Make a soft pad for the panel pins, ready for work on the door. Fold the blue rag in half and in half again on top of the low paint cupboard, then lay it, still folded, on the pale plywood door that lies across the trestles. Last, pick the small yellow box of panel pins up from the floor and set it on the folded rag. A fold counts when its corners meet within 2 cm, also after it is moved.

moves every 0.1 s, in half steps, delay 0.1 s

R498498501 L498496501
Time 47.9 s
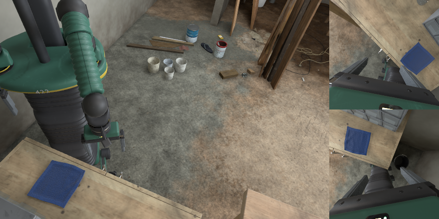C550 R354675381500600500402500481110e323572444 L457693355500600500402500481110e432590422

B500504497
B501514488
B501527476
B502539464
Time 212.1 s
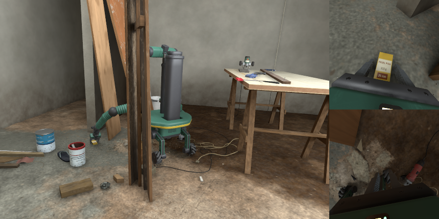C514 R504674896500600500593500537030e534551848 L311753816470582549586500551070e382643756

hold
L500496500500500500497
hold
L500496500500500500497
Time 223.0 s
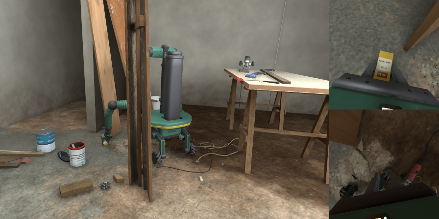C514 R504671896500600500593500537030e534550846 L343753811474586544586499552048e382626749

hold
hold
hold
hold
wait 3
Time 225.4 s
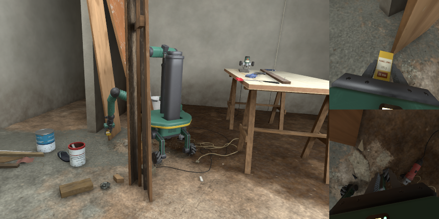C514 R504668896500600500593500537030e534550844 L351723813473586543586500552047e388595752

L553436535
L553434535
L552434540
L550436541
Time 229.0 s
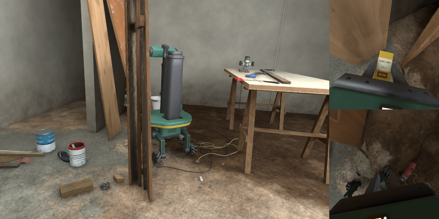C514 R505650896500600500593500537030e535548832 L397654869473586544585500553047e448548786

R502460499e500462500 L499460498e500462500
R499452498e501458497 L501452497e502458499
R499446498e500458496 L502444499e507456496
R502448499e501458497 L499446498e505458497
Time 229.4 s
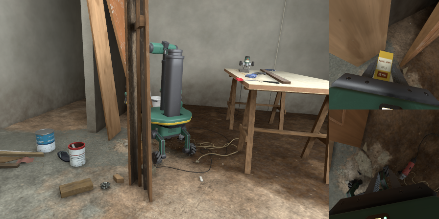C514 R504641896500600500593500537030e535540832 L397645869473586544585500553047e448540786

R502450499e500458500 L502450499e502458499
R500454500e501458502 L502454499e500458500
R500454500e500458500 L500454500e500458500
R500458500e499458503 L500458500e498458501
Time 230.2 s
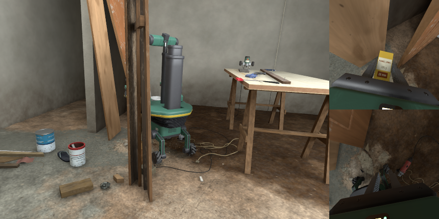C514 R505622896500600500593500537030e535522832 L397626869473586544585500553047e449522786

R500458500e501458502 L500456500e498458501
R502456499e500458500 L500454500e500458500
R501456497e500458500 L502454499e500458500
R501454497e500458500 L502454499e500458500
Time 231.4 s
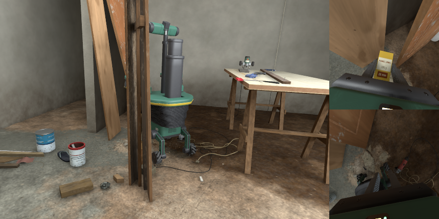C514 R504596896500600500593500537030e535495832 L397599869473586544585500553047e449495785

R502454499e500458500 L502454499e500458500
R502456499e501458502 L502456499e500458500
R500460500e499458503 L502458499e498458501
R500464500e498458505 L500464500e495458503
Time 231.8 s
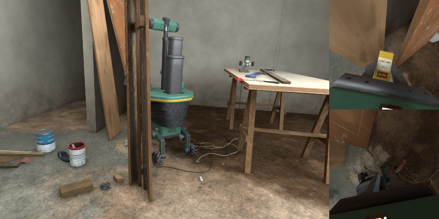C514 R504587896500600500593500537030e535486832 L397590869473586544585500553047e449486786

R501472497e501464506 L499472498e494464506
R501482497e502478504 L502480499e495478503
R502490499 L502488499e500492500
R502494499
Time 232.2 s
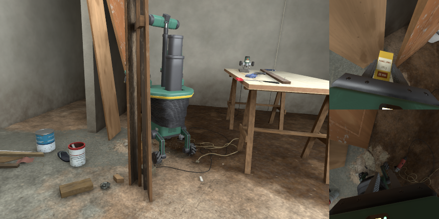C514 R504582896500600500593500537030e535479833 L397586869473586544585500553047e447479786

hold
hold
L501494497
R500490500e500492500 L502488499e500492500
R500480500e500484500 L502480499e498484501
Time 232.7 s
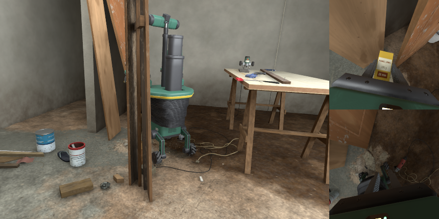C514 R504582896500600500593500537030e535478833 L397586869473586544585500553047e448479786

R502470499e500474500 L499470498e498474501
R501464497e500466500 L501464497e498466501
R501456497e500460500 L502454499e500460500
R502450499e499458498 L502448499e504458498
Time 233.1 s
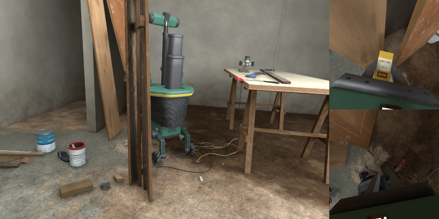C514 R504577896500600500593500537030e535473832 L397580869473586544585500553047e448474786

R502444499e500458496 L502444499e507458496
R502450499e501458497 L502450499e504458498
R499454498e500458500 L499452498e500458500
R500456500e501458502 L499454498e500458500
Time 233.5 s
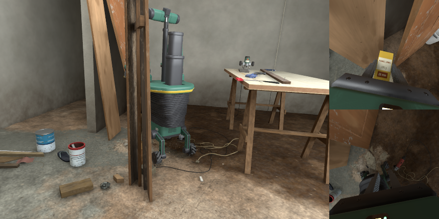C514 R504566896500600500593500537030e535464831 L397570869472586544585500553047e449465786

R502458499e501458502 L502456499e498458501
R502456499e501458502 L502456499e498458501
R502454499e500458500 L501454497e500458500
R499456498e500458500 L502454499e500458500
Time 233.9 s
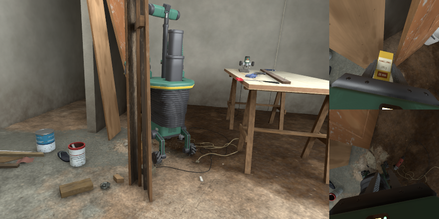C514 R504557896500600500593500537030e535455832 L397561869473586544585500553047e449456786

R501454497e500458500 L502454499e500458500
R502456499e500458500 L502456499e500458500
R502456499e499458503 L501456497e500458500
R502456499e501458502 L501454497e500458500
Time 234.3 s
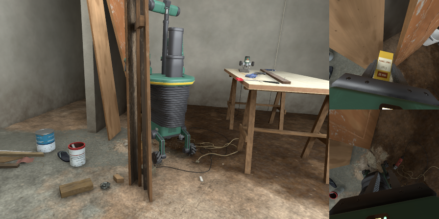C514 R504548896500600500593500537030e535447831 L397552869473586544585500553047e449447786

R501456497e500458500 L502454499e500458500
R501458497e499458503 L502456499e498458501
R502456499e499458503 L502456499e498458501
R500454500e500458500 L499454498e500458500
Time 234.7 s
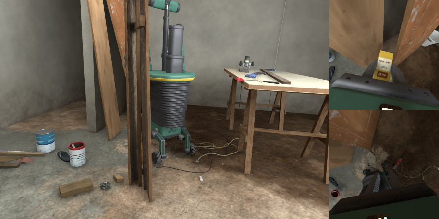C514 R504539896500600500593500537030e535438832 L397543869473586544585500553047e449438786

R500454500e500458500 L501452497e502458499
R501454497e500458500 L502454499e500458500
R501456497e500458500 L501456497e498458501
R502456499e500458500 L502454499e500458500
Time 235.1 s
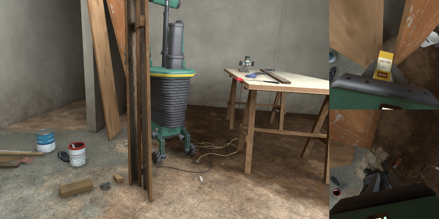C514 R504530896500600500593500537030e535429832 L397534869473586544585500553047e449429785

R502456499e501458502 L502454499e500458500
R502456499e501458502 L502456499e498458501
R501456497e501458502 L501456497e498458501
R501456497e500458500 L501456497e500458500
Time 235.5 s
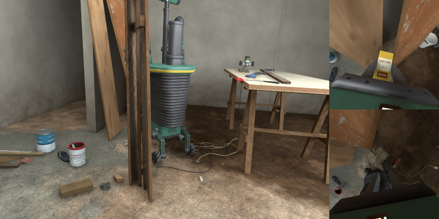C514 R504521896500600500593500537030e535420832 L397525869473586544585500553047e449420786

R502460499e499458503 L501458497e498458501
R502466499e499458507 L502466499e494460506
R502476499e499468507 L500474500e492468507
R501486497e499482503 L500484500e496482502
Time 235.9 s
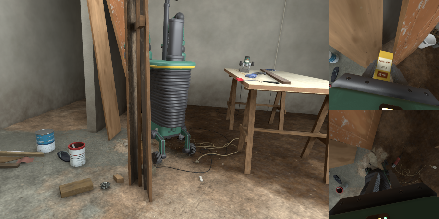C514 R504513896500600500593500537030e535411832 L397517869473586544584500554047e448411786

R501492497
hold
hold
hold
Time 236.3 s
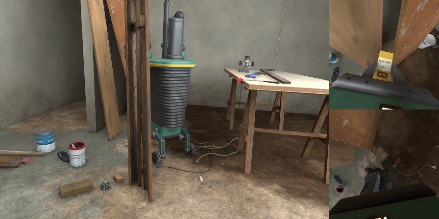C514 R504512896500600500593500537030e534408832 L397516869473586544585500553047e447409786

hold
B499500502
B495499512
B488497528
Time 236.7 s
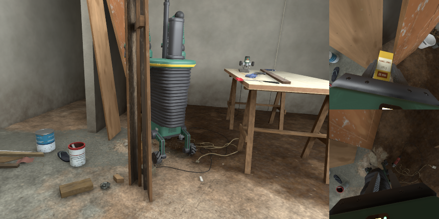C514 R504512896500600500593500538030e534408832 L396516868472586543584500554047e448409786

B482494543
B477492555
R505496497 B474491564
L504494500 B473491568
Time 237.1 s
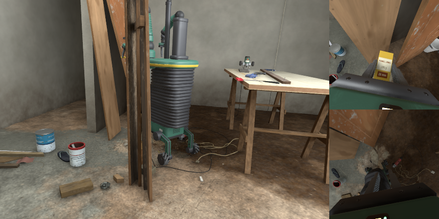C514 R496512889500600500586500551030e535408831 L393516846467586539576500565047e455409774

B473491567
B474492562
B478493553
B484495541
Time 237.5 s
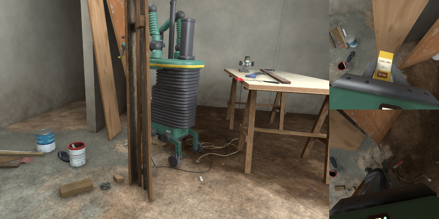C514 R486512878500600500575500566030e536408829 L394516816459586532561500579047e469409757

B490497526
B495499510
B492502497
B483506488
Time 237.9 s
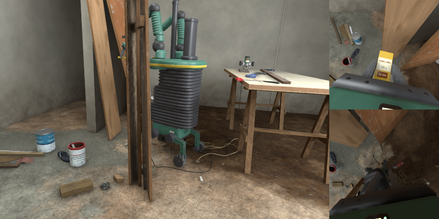C514 R484512874500600500570500571030e537408828 L396516806457586529556500583047e476409751

B471511481
B460514475
B451517471
B445519467
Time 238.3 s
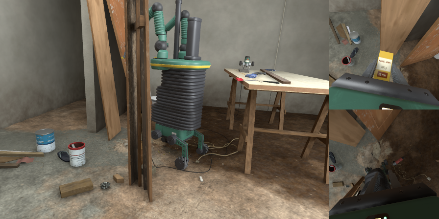C514 R496512867500600500574500567030e547408817 L405516804459586531560500580047e482409743

B442521465
B441521464
B442520465
B446519467
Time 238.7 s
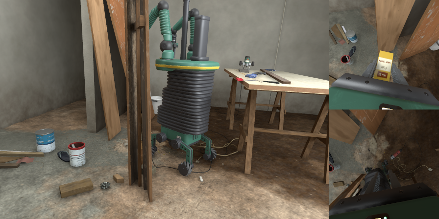C514 R524512844500600500581500558030e566408792 L426516792463586536569500572047e494409726

B453517471
B461513476
B471509483
B483506490
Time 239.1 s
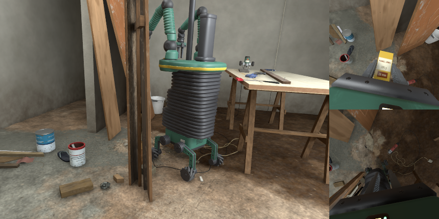C514 R542512826500600501586500551030e580408771 L440515783466586539575500566047e502409711

hold
hold
hold
hold
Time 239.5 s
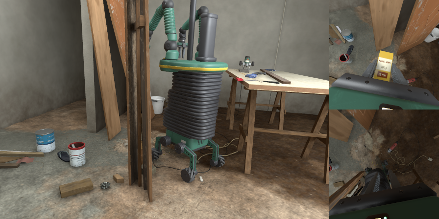C514 R544512824500600500586500550030e583408766 L441516782467586539576500565047e504409708

hold
hold
hold
hold
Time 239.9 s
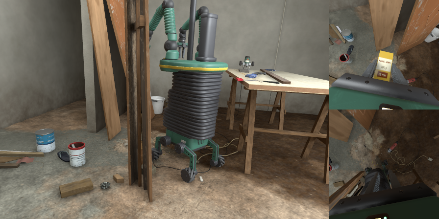C514 R544512824500600500586500550030e583408766 L441516782466586539576500565047e504409708

hold
hold
B500500499
B499499494
B499497486
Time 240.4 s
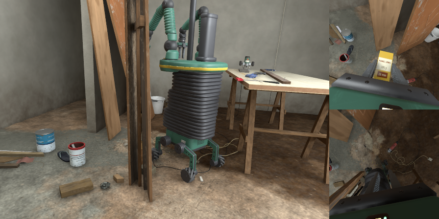C514 R544512824500600500586500550030e583408766 L441516782467586539576500565047e504409708

B498496477
B497494468
B496493459
B495491451
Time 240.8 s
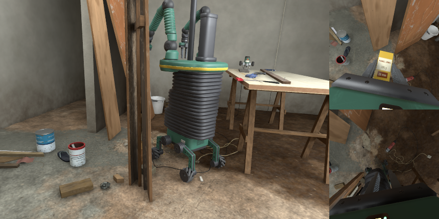C514 R552512826500600500590500544030e588408765 L447516790469586541580500560047e505409712

B494490444
B494489438
B494489433
B493488429
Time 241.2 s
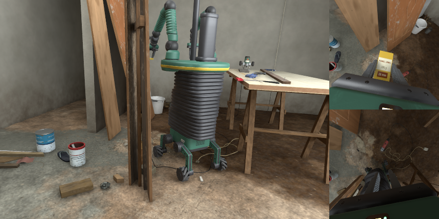C514 R572512826500600500595500531030e600408760 L463516806476586545588500548047e509409722

B492487425
B492486422
B492486420
B492486419
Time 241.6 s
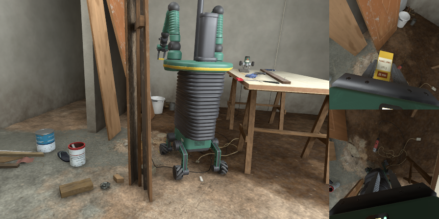C514 R605512821500600500600500506030e614408751 L495516829488586550597500524047e517409734

B492487420
B492487422
B492487424
B493487428
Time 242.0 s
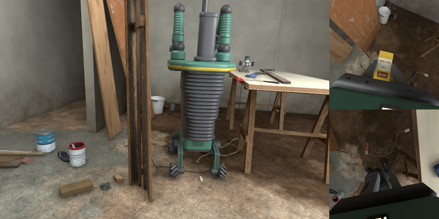C514 R636512807500600500598500481030e627408737 L530516842500586551600500500047e529409745

B493488432
B494489438
B494491444
B495492451
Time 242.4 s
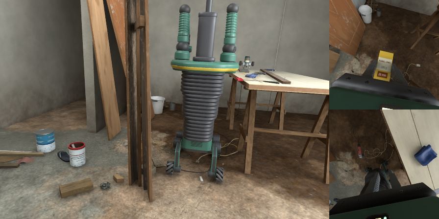C514 R659512790500600500592500461030e635408724 L563516846511586550598500479047e541409752

B496493459
B497494467
B498495475
B499497485
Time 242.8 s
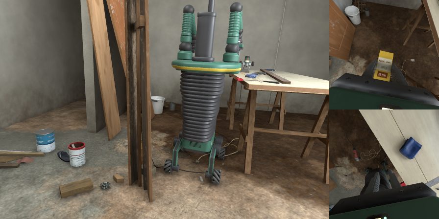C514 R669512778500600500587500451030e638408714 L581516846517586549594500467047e549409755

B499499494
hold
hold
hold
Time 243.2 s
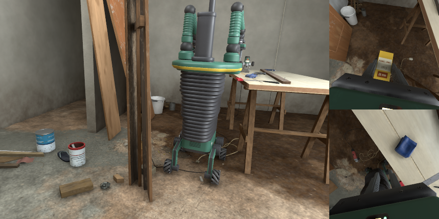C514 R673512774500600500585500447030e639408712 L587516845519586548593500463047e551409755

hold
hold
R508498489 L511496494
R520498478 L525496487
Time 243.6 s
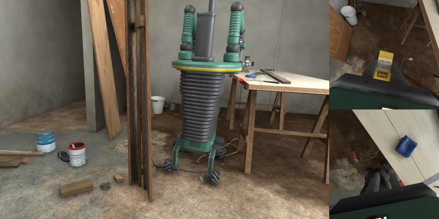C514 R672512774500600500585500447030e639408712 L587516845519586548593500464047e550409755

R539500463 L548496479
R554502450 L568494470
R565502439 L583494464
R570502432 L591496462
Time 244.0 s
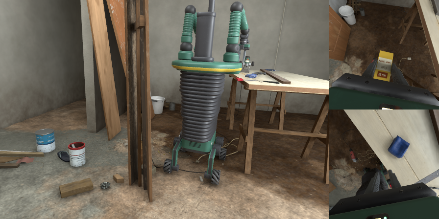C514 R682513766500600501585500447030e638408711 L598515840519586548593500463047e552409755

R572502431 L591496462
R570502432 L591494462
R569502430 L591496462
R566504429 L589496463
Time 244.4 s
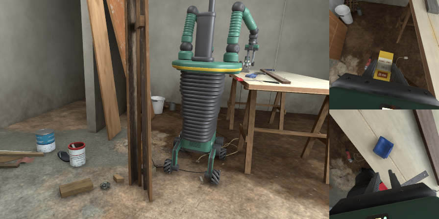C514 R697514752500600501585501447030e641408710 L618515832519586548593500463047e556410758

R558508432 L587496459
R550510436499504498500 L586498457
R539508447499516498500 L585498456
R531506453499528498500 L582498455499502498500
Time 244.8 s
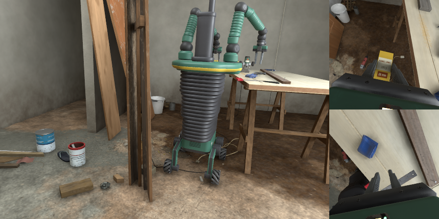C514 R709516738500600501584501445030e646409710 L637515824518586548593500464047e564413763

R526508456499534498500 L574500457501510497500
R523508458499536498500 L567502461502520499500
R522508456499536498500 L561500462500528500500
R522510456500536500500 L560500460499534498500e515512519
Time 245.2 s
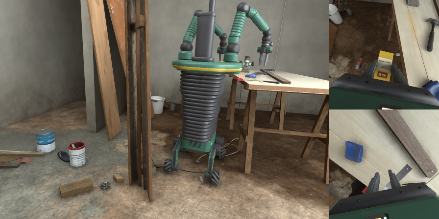C514 R715518729500600501567500426030e650409710 L653516815523586546589500455047e572416766

R521512454500536500500 L559502458499536498500
R519512455500534500500 L558504459502536499500
R518512454499534498500 L558502457502536499500
R518512454499534498500 L557502455499536498500
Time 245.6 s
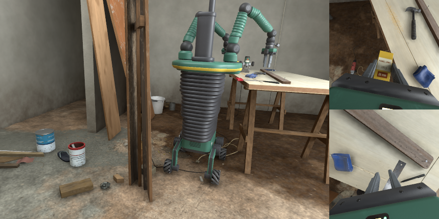C514 R720521719500600501546501411030e654410710 L666517807534586539575501434047e576418769

R520512453500536500500 L556504453499536498500
R519512455500534500500 L555504454499536498500
R515510465500528500500 L556504453499536498500
R510506472499522498500 L555504454500536500500
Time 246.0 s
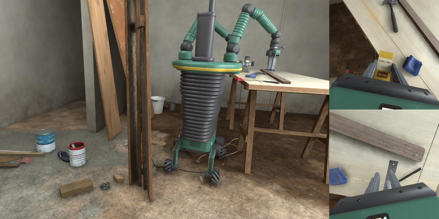C514 R724525710500600501522501403030e659411709 L679519797543586528555500416047e580422773

R505500484499512498500 L554504452500536500500
L554504452499536498500
L554504452501536497500
L552504453501536497500e532544530
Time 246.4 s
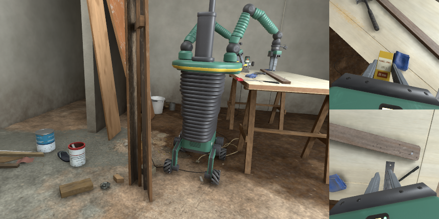C514 R726526707500600500515500401030e661411709 L691521787549586516531500405047e586428778

L554504452499536498500e535550531
L553504455499534498500e539554526
L554504452499534498500
L548504455502534499500
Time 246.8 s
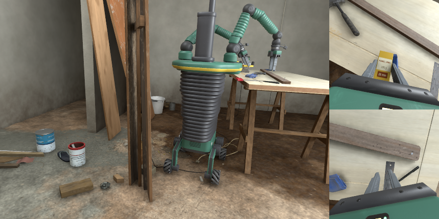C514 R726526707500600500515500401030e661412709 L703522777551586502505500400047e593438784

L537502464502528499500
L524500473499518498500
L511498487499508498500
L502496495
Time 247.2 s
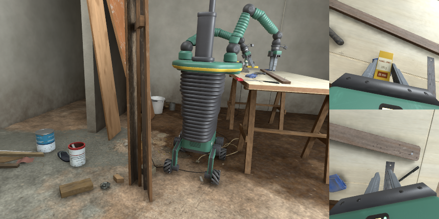C514 R726526707500600500515500401030e661412709 L711524770551586493487500401047e600447786

hold
hold
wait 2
R495496498 L495496498
hold
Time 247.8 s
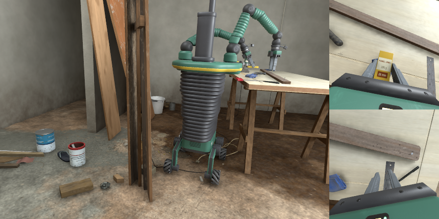C514 R726526707500600500515500401030e661412709 L711524770551586493487500401047e600447786

hold
hold
L497496499
R496498502500498500505 L496496500
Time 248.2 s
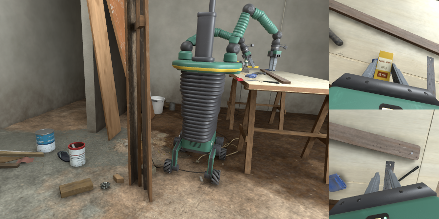C514 R725525707500600500515500401030e661411709 L711524770551586493487500401047e600447786

R495498512501492502500 L488496507
R495500523501484502500 L479494516
R493504538502474504500 L461492533500498500500
R492506548502466504500 L446492548
